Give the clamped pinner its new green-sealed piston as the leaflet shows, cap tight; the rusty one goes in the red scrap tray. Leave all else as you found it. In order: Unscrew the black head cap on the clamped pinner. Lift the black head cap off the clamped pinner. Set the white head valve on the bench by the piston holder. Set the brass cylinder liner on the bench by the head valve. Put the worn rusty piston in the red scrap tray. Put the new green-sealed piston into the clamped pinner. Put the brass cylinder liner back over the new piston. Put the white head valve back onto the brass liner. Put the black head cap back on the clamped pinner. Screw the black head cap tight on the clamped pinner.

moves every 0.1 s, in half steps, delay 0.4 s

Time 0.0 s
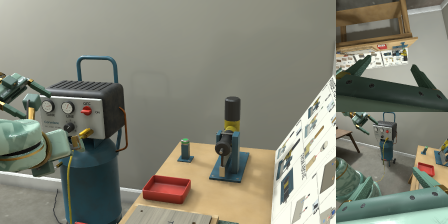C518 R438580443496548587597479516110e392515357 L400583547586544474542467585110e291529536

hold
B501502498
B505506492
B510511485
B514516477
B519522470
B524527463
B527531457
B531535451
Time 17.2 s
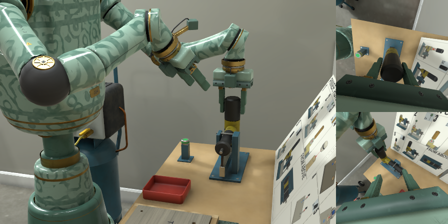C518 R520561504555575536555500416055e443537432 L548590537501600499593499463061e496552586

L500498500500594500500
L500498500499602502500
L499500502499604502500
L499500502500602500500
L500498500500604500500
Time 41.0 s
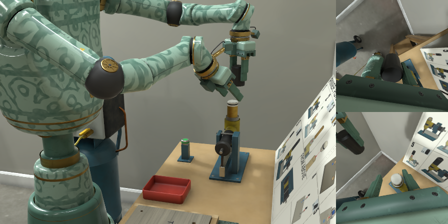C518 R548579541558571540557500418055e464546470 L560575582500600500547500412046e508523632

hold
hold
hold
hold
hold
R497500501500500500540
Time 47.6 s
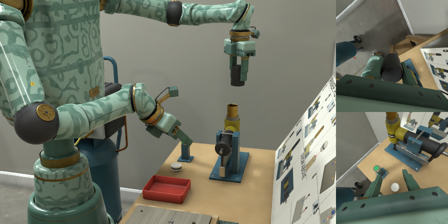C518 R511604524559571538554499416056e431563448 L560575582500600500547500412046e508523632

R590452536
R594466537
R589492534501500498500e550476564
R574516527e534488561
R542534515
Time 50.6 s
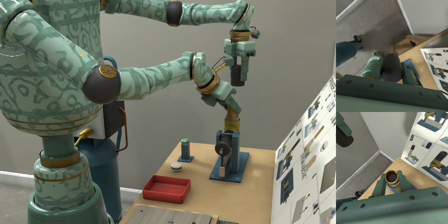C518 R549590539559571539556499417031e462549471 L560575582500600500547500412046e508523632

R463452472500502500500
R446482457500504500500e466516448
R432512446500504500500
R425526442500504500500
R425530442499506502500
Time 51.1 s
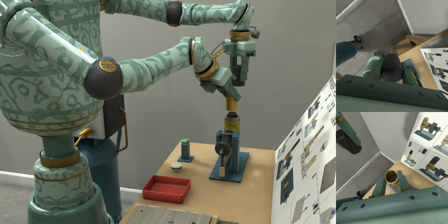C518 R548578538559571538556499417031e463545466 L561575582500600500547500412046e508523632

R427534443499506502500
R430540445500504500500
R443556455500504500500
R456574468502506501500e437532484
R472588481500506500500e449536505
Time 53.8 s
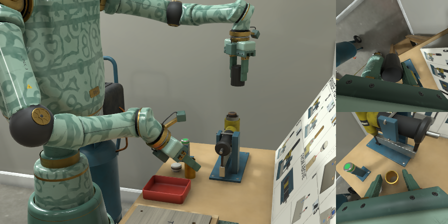C518 R515621512563571531545499411056e428564448 L560575582500600500547500412046e508523632

R509394508500494500500e530468480
R517398515500492500500e544466489
R539420532500492500500e560472512
R560442552500492500500e574478539
R575468562500494500500e578482557
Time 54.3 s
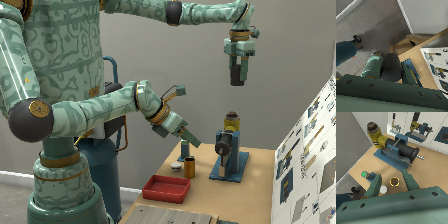C518 R516600513563571532546499411056e430560444 L560575582500600500547500412046e508523632

R582484566500494500500e575484570
R583490567500494500500e569482575
R579496563500494500500e561478578
R566516553
R550534541501498498500
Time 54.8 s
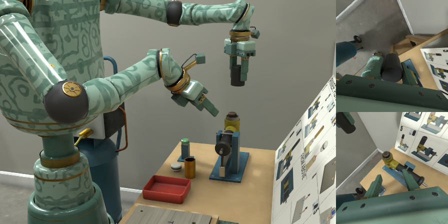C518 R531584525560571536552499414056e447553450 L560575582500600500547500412046e508523632

R525536521
R507528504
R499516497
hold
hold
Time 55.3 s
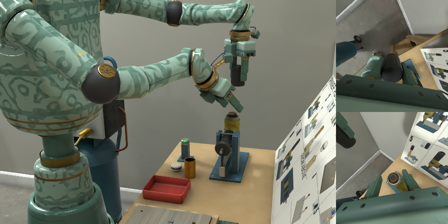C518 R549588539558571539556500417056e462548469 L560575582500600500547500412046e508523632

hold
R498500499500500500460
R498500499500500500460
R499500502500500500460
R499500502500500500475
hold
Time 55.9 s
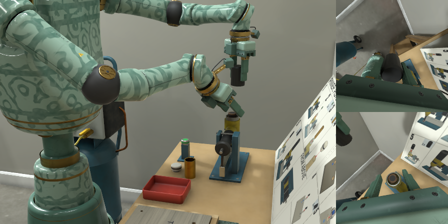C518 R549591539559571539555500417056e462549471 L560575582500600500547500412046e508523632

R498498499
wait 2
R500480500
R500458500
R498436499
R495424497
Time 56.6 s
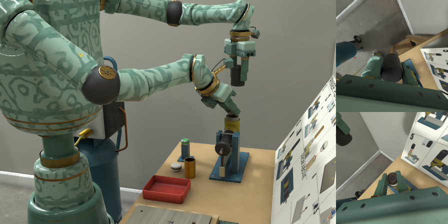C518 R549591539559571539555500417024e462549471 L560575582500600500547500412046e508523632

R481426482497502505500
R462442466495504513500
R447474448492508518500
R436502435490510522500e481498449
R430516429490510524500
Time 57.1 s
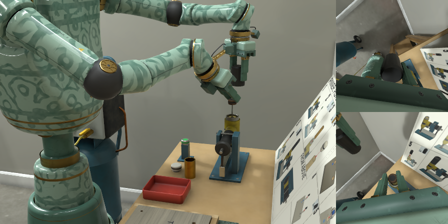C518 R549578539559571539555499417024e464545468 L560575582500600500547500412046e508523632

R429518431490512524500
R429520431490512524500
R431528432489512526500
R433538433488512528500
R434544434487512530500
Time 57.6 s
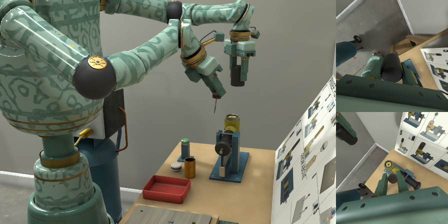C518 R534573524549582529549502413024e460542455 L560575582500600500547500412046e508524632

R437552438487514530500
R438558440487514530500
R438560440487514530500
R440560440487514530500
R445564444488514528500
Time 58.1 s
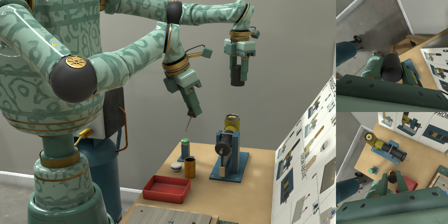C518 R516581506531594516537503407024e453539442 L560575582500600500547500412046e508523632

R451564453490512524500
R471554471494506515500
R488540488
R497520498
R498506499
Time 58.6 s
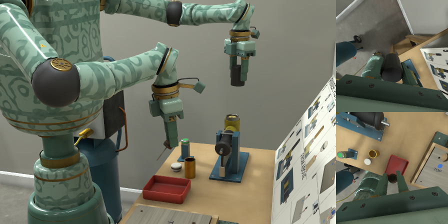C518 R500598490506600502524501403024e446540436 L560575582500600500547500412046e508523632

hold
hold
R514510496500496500500
R528524491500490500500
R523542493500492500500
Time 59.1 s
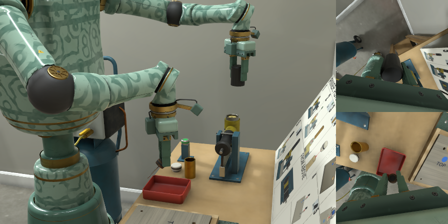C518 R496607486499600499522499402024e444543436 L560575582500600500547500412046e508523632

R511556497
R507552500499498497500
R510538503
R511528504
R513526505
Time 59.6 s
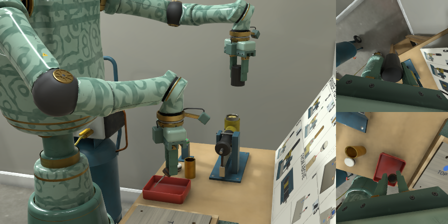C518 R500614484499600499526500403024e445545439 L561575582500600500547500412046e508523632

R511526504
R510522503
R506512501
hold
hold
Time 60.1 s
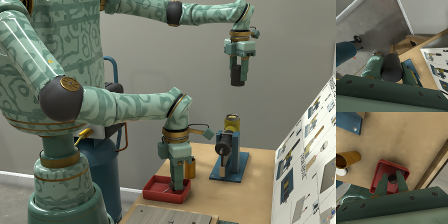C518 R504624485499600499527499404024e446550445 L560575582500600500547500412046e508523632

R500502500500500500510
hold
hold
hold
R498494499
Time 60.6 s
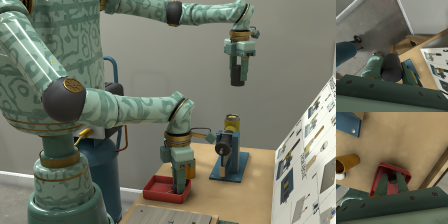C518 R505626486500600499527499404025e447551447 L560575582500600500547500412046e508523632

R498472499
R499446502
R501424514503498495500e500478479
R503414530506494490500e499478481
R506430550510490483500
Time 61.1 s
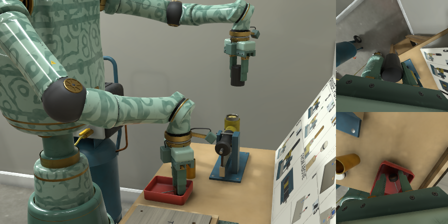C518 R505625485499600499527499404034e447551447 L560575582500600500547500412046e508523632

R508454570513486478500
R512474579515484474500
R511486580514482471500
R511492580514482471500
R511492580516484472500
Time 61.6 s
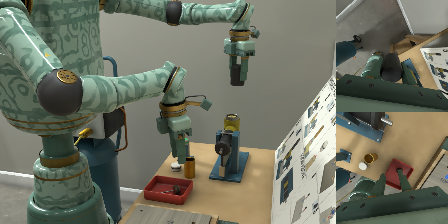C518 R506607494510599505532501405034e447546442 L560575582500600500547500412046e508523632

R509492579516484472500
R509492579514482471500
R509494579515482470500
R509494579517484471500
R509498579516484472500e485532533
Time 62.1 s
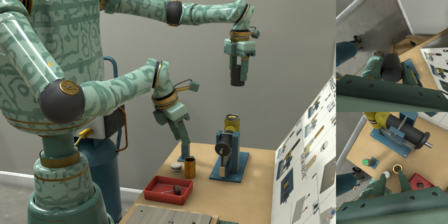C518 R509603516533592522548504412034e446552447 L560575582500600500547500412046e508523632

R508504574513484473500e487532534
R506518550509488480500e489524523
R501528522506494490500
R499520506
R499508502
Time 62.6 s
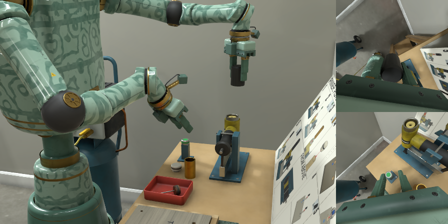C518 R512602538550576541562501421034e443559455 L560575582500600500547500412046e508523632

hold
hold
hold
R500514500500500500516
R501530498
